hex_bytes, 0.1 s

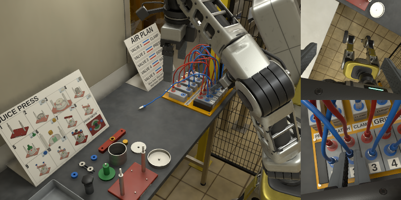R 319 852 1238, -50 78 38, 59 -2 81, 11. L 64 389 667, 0 100 0, 35 0 93, 110. Base. Camera 952, 0 60 80, 100 0 0

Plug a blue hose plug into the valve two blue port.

7E17FD81D813836812FFF800800800800800800000800800800
